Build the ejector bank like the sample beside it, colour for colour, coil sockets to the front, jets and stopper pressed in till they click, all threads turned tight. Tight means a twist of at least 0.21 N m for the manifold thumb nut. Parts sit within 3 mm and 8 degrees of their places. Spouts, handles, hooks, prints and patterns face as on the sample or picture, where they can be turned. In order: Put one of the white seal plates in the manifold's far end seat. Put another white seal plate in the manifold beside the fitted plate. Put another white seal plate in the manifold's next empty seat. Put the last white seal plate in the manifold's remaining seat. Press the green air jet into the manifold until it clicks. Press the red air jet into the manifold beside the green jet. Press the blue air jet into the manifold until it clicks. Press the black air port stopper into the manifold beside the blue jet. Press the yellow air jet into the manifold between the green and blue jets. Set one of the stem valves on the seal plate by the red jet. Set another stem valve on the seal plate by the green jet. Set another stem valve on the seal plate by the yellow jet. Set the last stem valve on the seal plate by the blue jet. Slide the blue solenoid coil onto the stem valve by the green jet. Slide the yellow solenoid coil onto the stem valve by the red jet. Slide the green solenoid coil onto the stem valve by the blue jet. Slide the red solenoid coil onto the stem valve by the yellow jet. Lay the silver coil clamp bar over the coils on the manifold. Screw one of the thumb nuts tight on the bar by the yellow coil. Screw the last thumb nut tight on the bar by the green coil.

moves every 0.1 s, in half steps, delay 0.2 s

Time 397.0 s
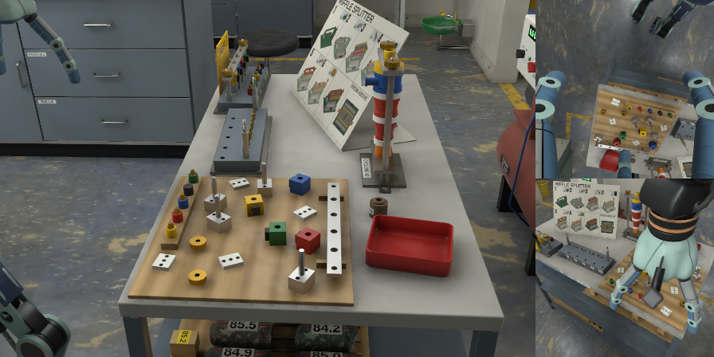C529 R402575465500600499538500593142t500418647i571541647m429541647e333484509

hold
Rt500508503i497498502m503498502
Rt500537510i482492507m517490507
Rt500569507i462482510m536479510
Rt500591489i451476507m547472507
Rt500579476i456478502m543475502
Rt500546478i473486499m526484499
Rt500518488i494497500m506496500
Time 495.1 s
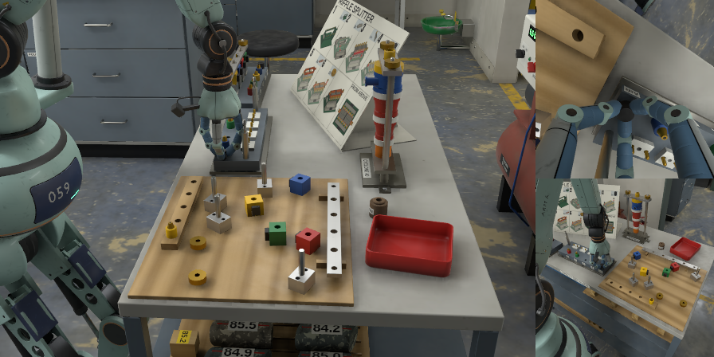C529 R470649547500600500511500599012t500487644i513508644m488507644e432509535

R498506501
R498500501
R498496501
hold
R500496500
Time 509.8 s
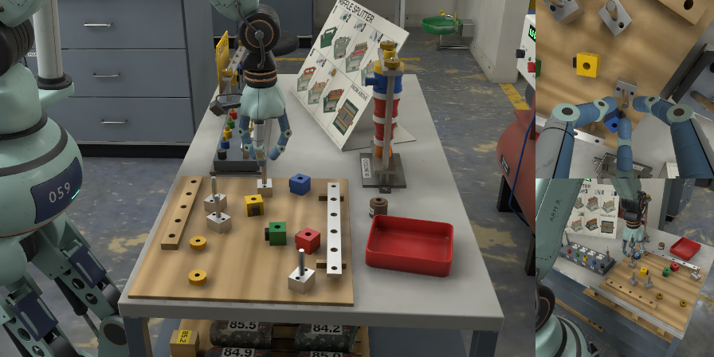C529 R492637518500600500516500599023t500480646i517510647m483510646e433510520

R500524500
R500516500
hold
hold
Rt500505500i496497500m505498500
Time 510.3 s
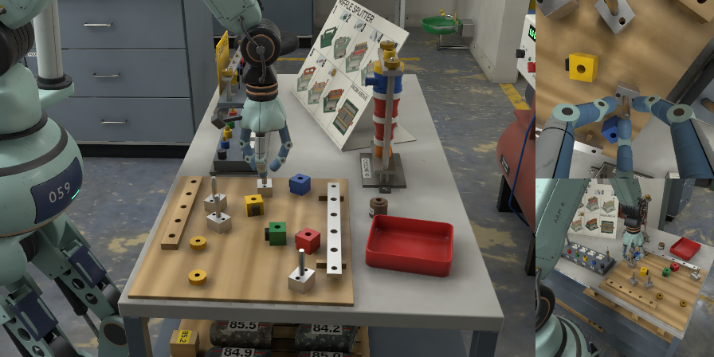C529 R492643518500600500515500599023t500480646i517510647m483510646e437513520

Rt500510500m508495500
Rt500504500i495497500m504498500
Rt500504500i495498500m504497500
Rt500501500i497499500m501499500
Rt500504499i496498498m505497498
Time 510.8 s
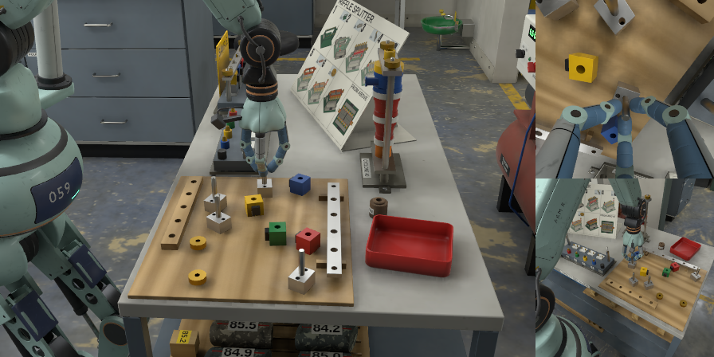C529 R492643518500600500515500599012t500487646i513507647m488507647e437514520

Rt500507497i492495495m509495495
Rt500510495i487493492m514492492
Rm512493492
hold
Ri489494493m511494493
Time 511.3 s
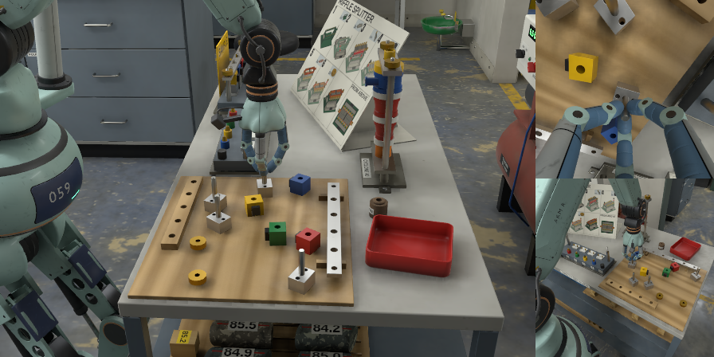C529 R492643518500600500515500599005t500490646i510505646m491505646e437514520

hold
hold
R501484502
R501466502
R499440510
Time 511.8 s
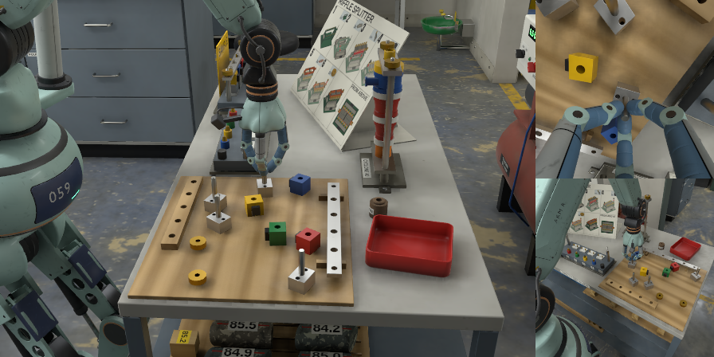C529 R492643518500600500515500599005t500490646i510505645m491505645e437514520

R499420519
R498412538501502502500
R495416557501504502500
R494430576
R494446588501504502500
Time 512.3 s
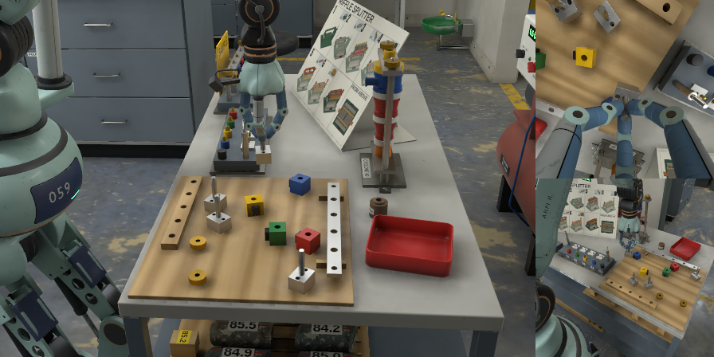C529 R492624524500600500516500599005t500490646i510505645m491505645e428505522

R494464597499506503500
R492478602499506503500
R492488605500506500500
R492494605500504500500
R492502605501504502500
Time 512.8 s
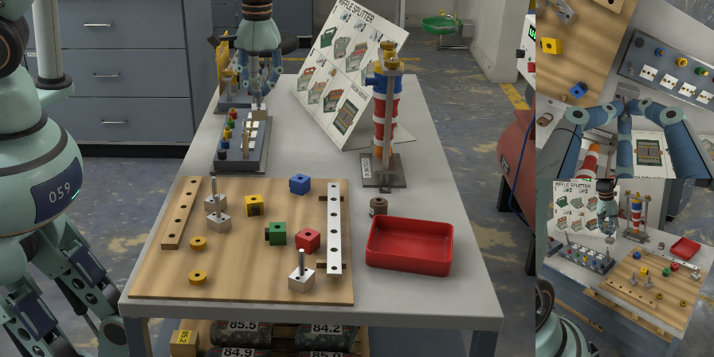C529 R490613549499600499520501598005t500490646i510505645m491505645e422500531

R492508605501506502500
R492512605501506502500
R492516605501506502500
R492524602
R494534597502504499500
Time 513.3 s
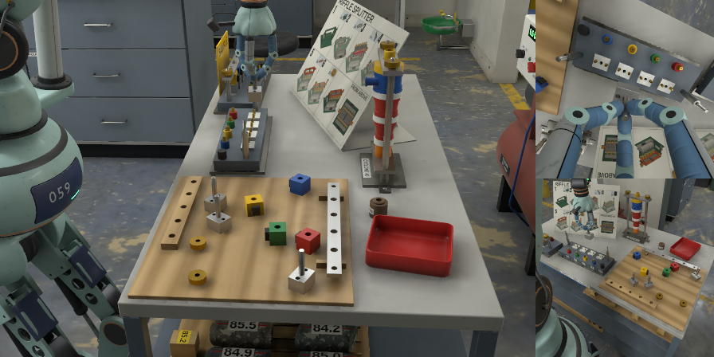C529 R488614578498600498525502597005t500490646i510505645m491505645e425504544

R494548584502504499500
R495556565502504499500
R496552539
R500540516
R500520504
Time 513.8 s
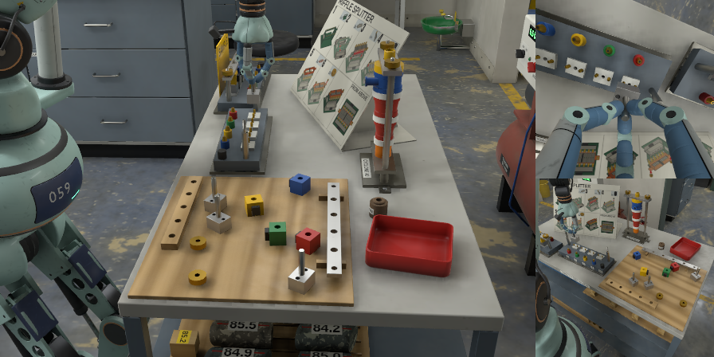C529 R487626600498600499529502596005t500490646i510505645m491505645e430513557

hold
Rt500509495i489495494m510493494
hold
R501500497
R501504497498502501500
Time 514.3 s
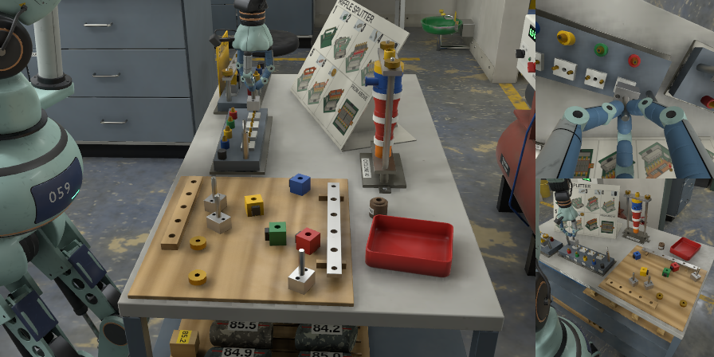C529 R487630602498600499529501596005t500490645i510505645m491505645e432516560

R499508498497502499500
R500510500497502499500
R500508500
R500508500
R500510500
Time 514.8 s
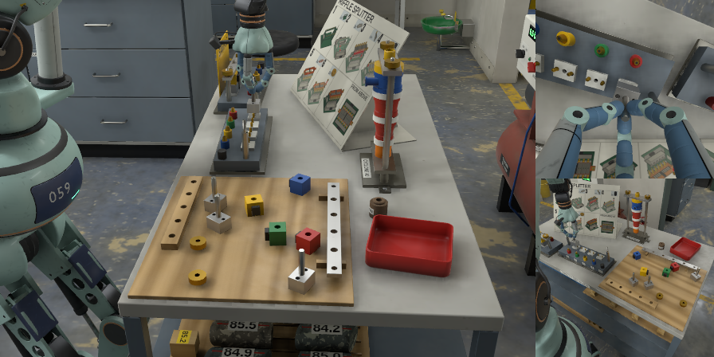C529 R487632601498600498530503595005t500490645i510506645m491505646e433517560

R499512498
R499512498
R500508500
hold
hold
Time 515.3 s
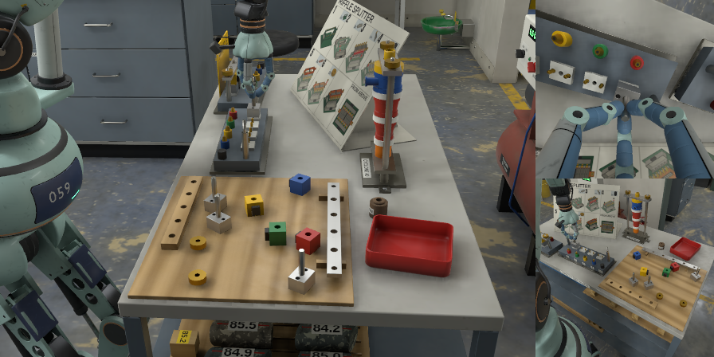C529 R487635601498600498530503595005t500490645i510506645m491505646e434518561

Ri490495494m511494493
Rt500507496i493496496m509495495
Rt500502499i497499499m503498499
Rt500499500i501500500m499500500
Rt500497500i502502500m497501500
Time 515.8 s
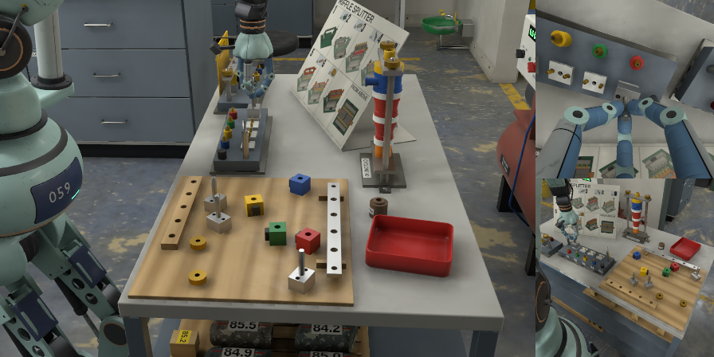C529 R487635601498600498530503595005t500490645i510506646m491505646e434519561

Rt500496500i503502500m496502500
hold
hold
Rt500498500m498501500
R500498500t500498500i501501500m498501500
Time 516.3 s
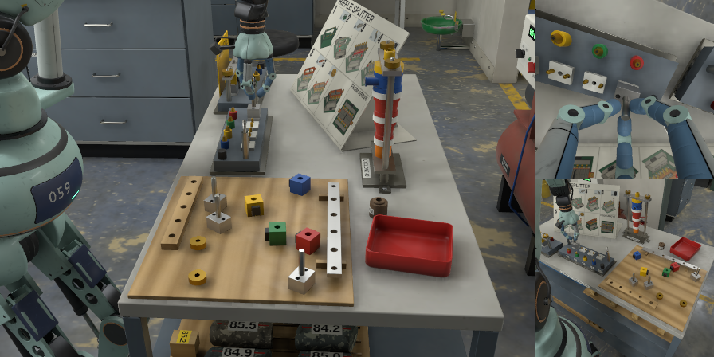C529 R487635601498600498530503595014t500486646i513508646m487507646e434519561

R500486500t500498501
R498470496t500498501i501501501m499501501
R494454473
R491448446t500497500i503501500m497502500
R485458419
R481474403i502501500
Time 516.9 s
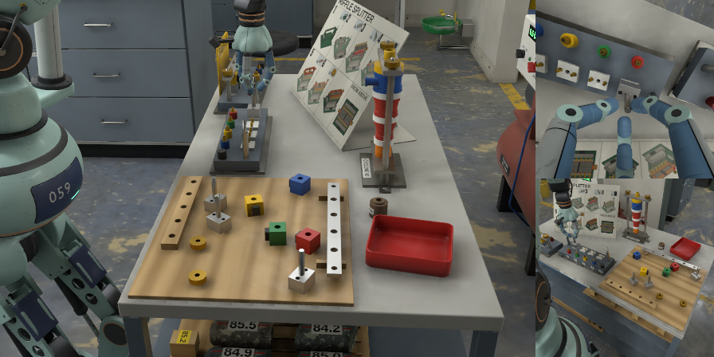C529 R486629599498600498530503595018t500483646i515509647m485508647e431515558

R481486394500502500500
R481492396
R481496394500502500500
R481498394
R481500396
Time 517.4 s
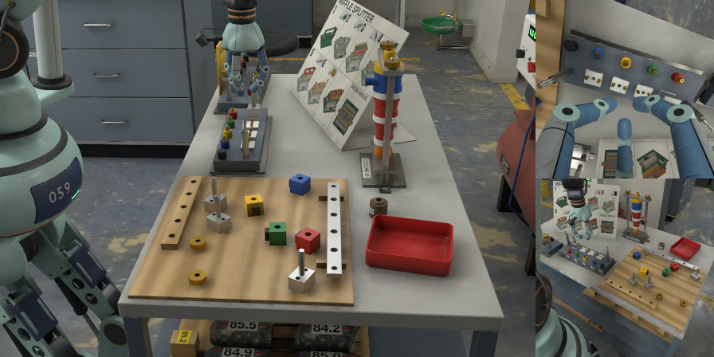C529 R481622574499600499531502595024t500480646i517510647m482510646e424503543

R481502394500500500500
R481504394
R481504394499502498500
R481508396
R480510397500502500500
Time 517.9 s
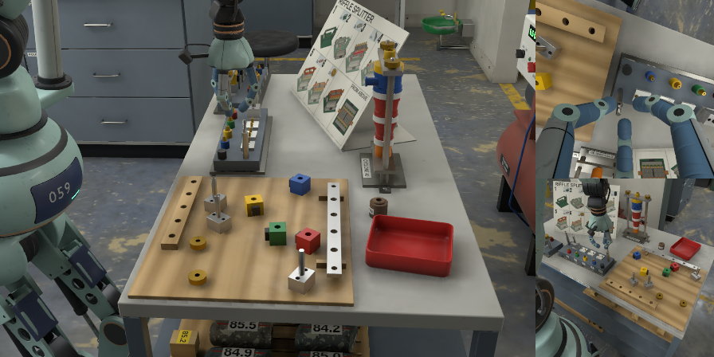C529 R476623545499600500531501595024t500480646i517510647m482510646e418498530

R481516396
R480522397
R483532407
R486542421
R491542450499502498500
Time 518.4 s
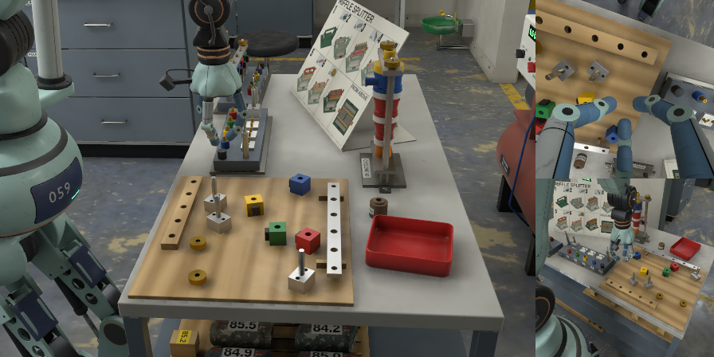C529 R470626517500600500533500594024t500480646i517510647m482510646e416496520

R495534475
R498518492
hold
hold
R501510502
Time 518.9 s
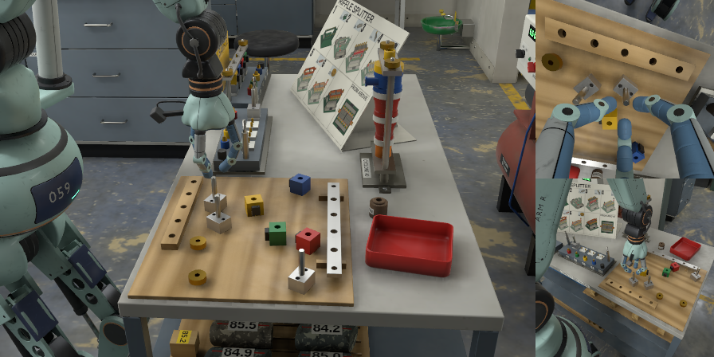C529 R468635505500600500533500594024t500480646i517510647m482510646e420500514

R502520504500498500500
R503526501
R503528501
R500526500
R498520501
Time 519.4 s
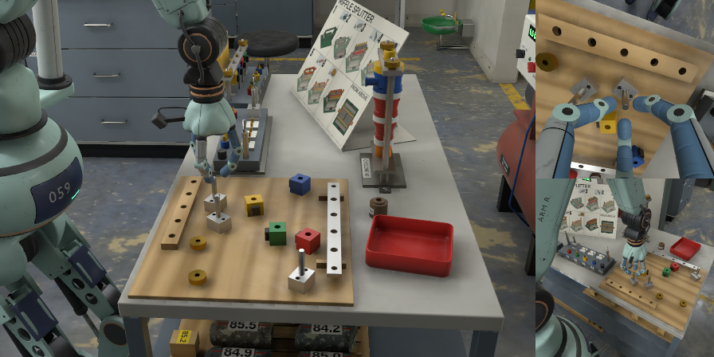C529 R468639505500600500533500595024t500480646i517510647m482510646e423502513

R500510500
hold
R500500500
Rt500505500i496497500m504498500
Rt500510500m509495500
Rt500505500i495497500
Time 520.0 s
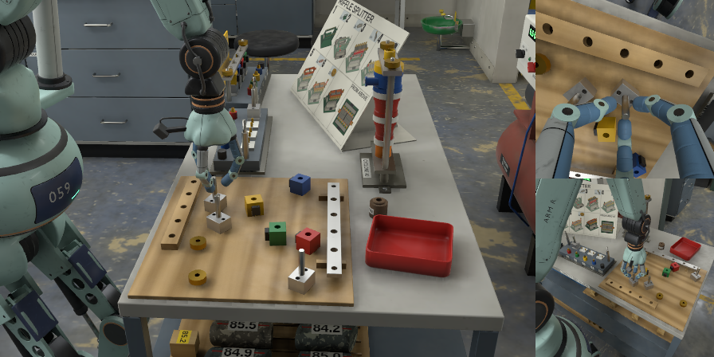C529 R468643505500600500533500594024t500480646i517510647m482510646e426505513

Rt500505500i495497500m504498500
Rt500501500i497499500
Rt500504499i496498498m504498498
Rt500507496i491495494m509495495
Rt500506497i493496495m507496496
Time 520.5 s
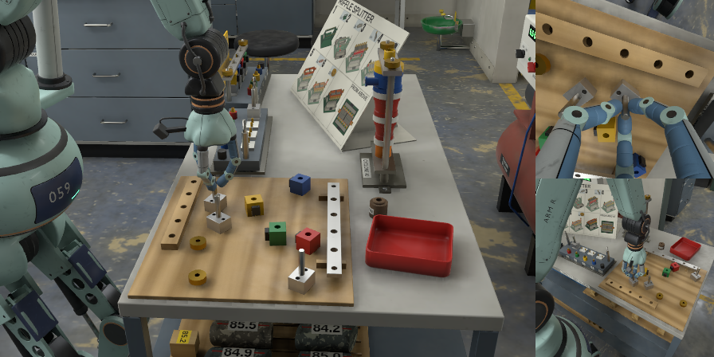C529 R468643505500600500533500594009t500488647i511506647m490506646e426505513

Rt500506497i493496496m507496496
Rt500506497i493495496m508496496
hold
hold
R500484500
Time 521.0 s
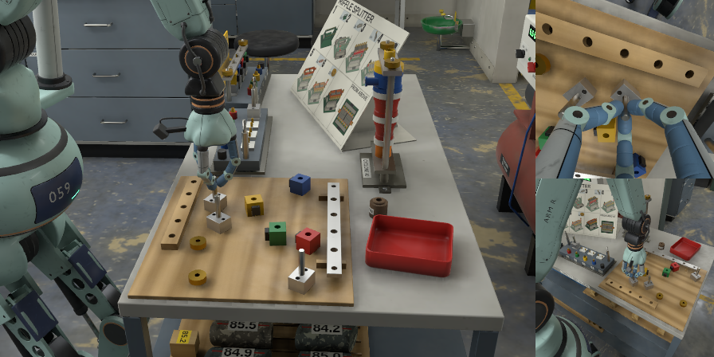C529 R468643505500600500533500594005t500490646i510506646m491505646e426505513

R501464502
R501436511500498500500
R504416523500496500500
R509410541500492500500t500508496i491494494m509494494
R513414557499490503500t500509496i489494494m511494494
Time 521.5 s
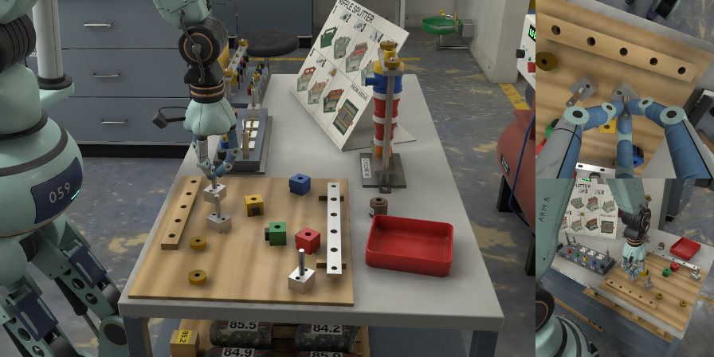C529 R469636506500600500532500595005t500490646i510506646m491505646e421501514

R516428575499488503500t500509495i489493493m511493493
R520444590500486500500
R520460599502482499500
R520470603503482501500
R521482605501482502500
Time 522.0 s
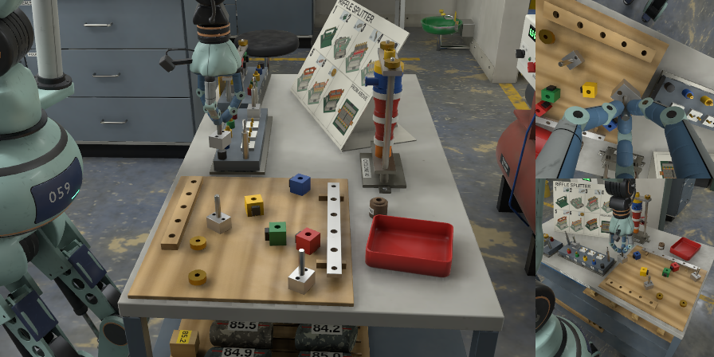C529 R472615523500600499523501597005t500490646i510506645m492505645e409493522

R522492607500482500500
R522498607502482499500
R522502607502482499500
R522510607502482499500
R522518607502482499500
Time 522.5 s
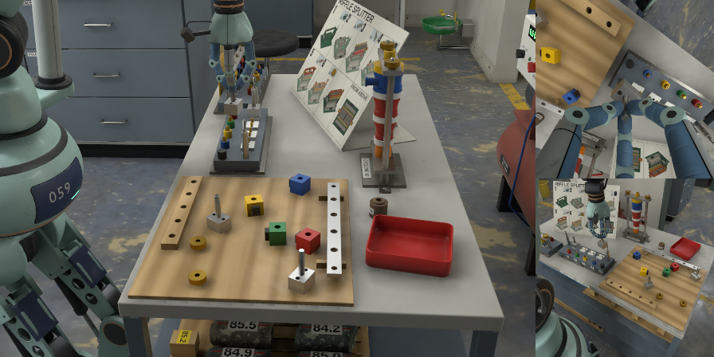C529 R478610551500600499506501600005t500490646i510506645m492505645e413494531

R522528602500484500500
R518540595500484500500
R516558578503486501500
R511570558502490499500
R507562533502494499500
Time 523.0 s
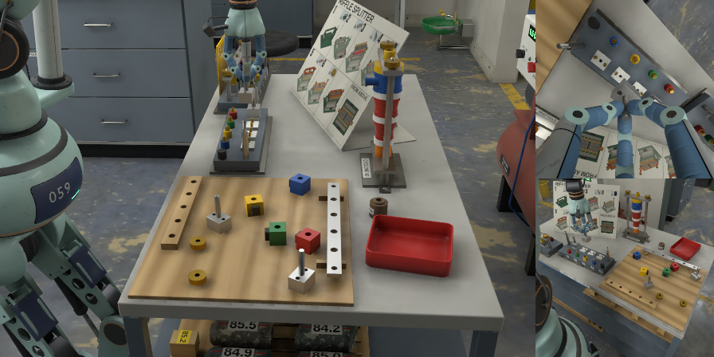C529 R484616579500600498490502599005t500490646i510506645m492505645e423503545

R502542512i490493494
R500522500
hold
hold
hold
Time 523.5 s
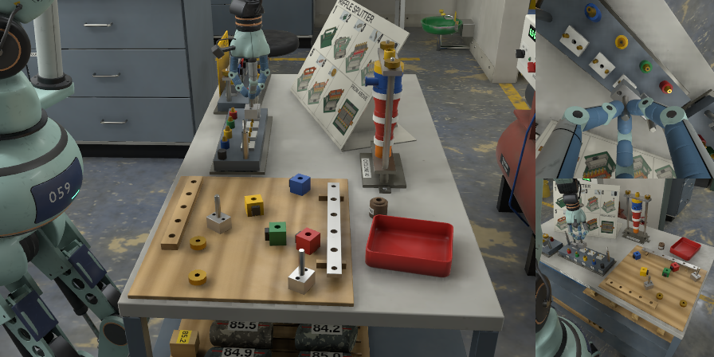C529 R486630588500600499485501599005t500490646i510506645m492505645e430511552

R503502501500502500500
R504506500500504500500
R502508499
R500508500
R500510500
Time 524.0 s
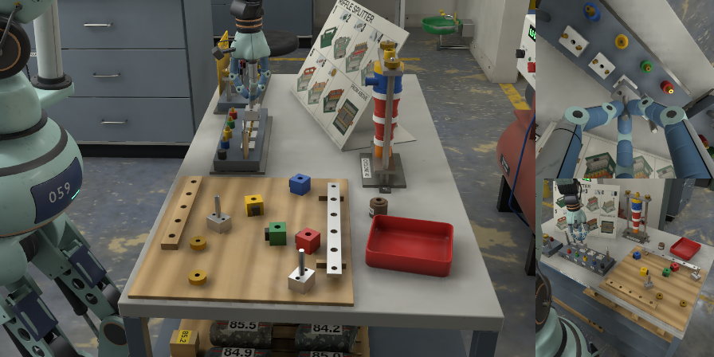C529 R486631587500600499486501599005t500490646i510506645m492505645e431511552

R500510500
R500512500
R500512500
R500508500
Rt500509495m512494492
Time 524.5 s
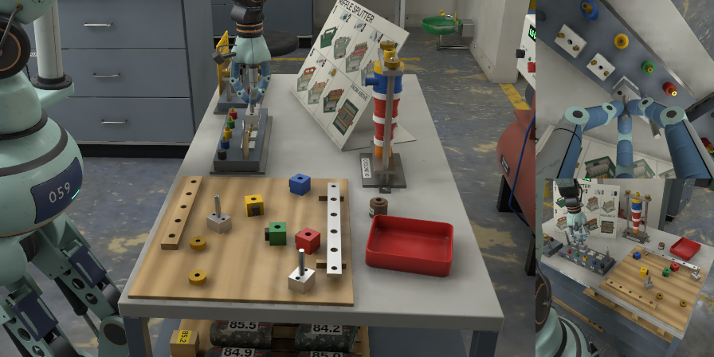C529 R486633587500600499487501599005t500490646i510506645m492505645e432513553

hold
hold
R500500500t500505498i495497498m506497497
Rt500500501i499500500m500500501
Rt500498500i502501500m498501500
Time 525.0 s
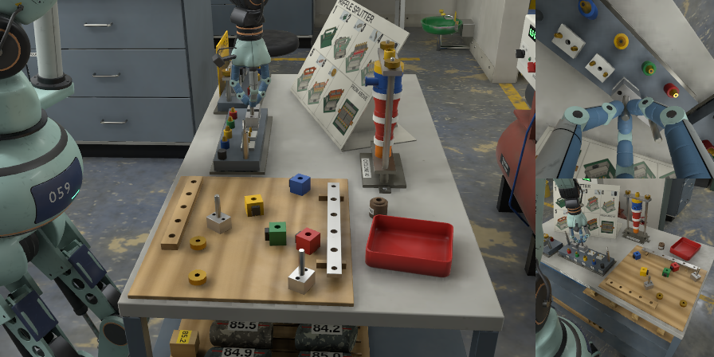C529 R486635587500600499487501599005t500490645i510505645m492505645e432513553

Rt500496500i503502500m496502500
hold
Rm498501500
Rt500498500m498501500
Rt500498500m498501500
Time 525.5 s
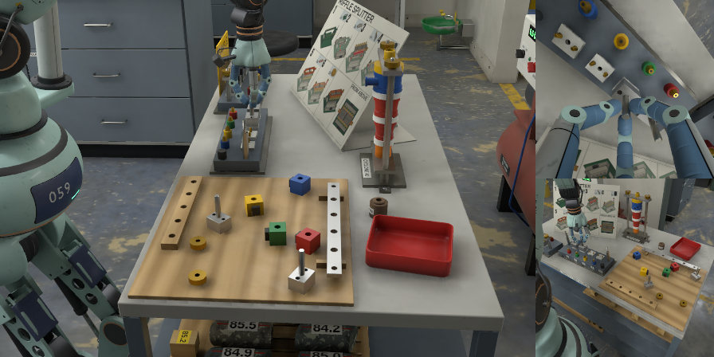C529 R486635587500600499486501599012t500486646i513507646m489507645e432513553

R500492500t500498500i501501500m498501501
R500476500m498501501
R498460483
R494450455t500499500
R490454428t500496500i503501500m497502500
R487468407501502502500
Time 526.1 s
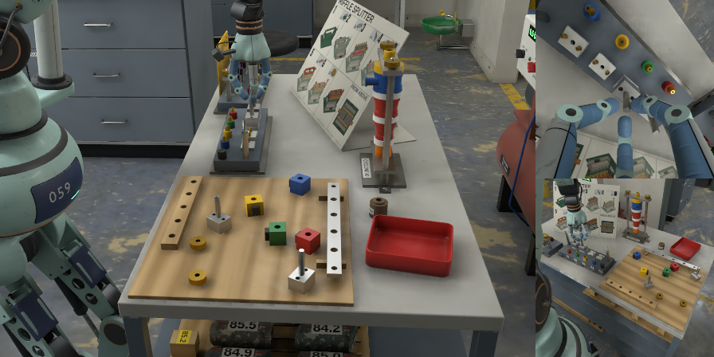C529 R486630586500600499486501599017t500484646i514508646m486508646e430511551

R485482394
R484490392498502501500
R484494392498502501500
R484498392500502500500
R484500392500502500500
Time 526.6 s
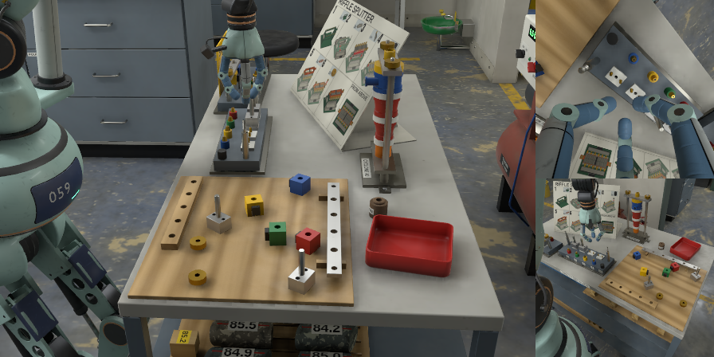C529 R482622562500600500488500599024t500480646i517509646m483510646e423501537

R485500394498502501500
R486502391498502501500
R486506391
R486508391500502500500
R485510394
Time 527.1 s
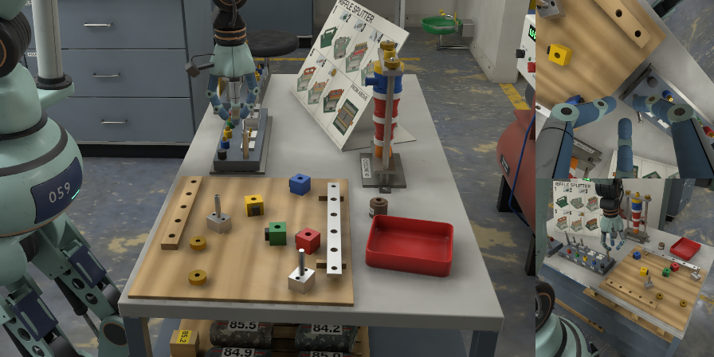C529 R478622532500600500489500599024t500480646i517509646m483510646e418497525

R484514392497504499500
R485518394
R486526400498502501500
R488538408
R491542430
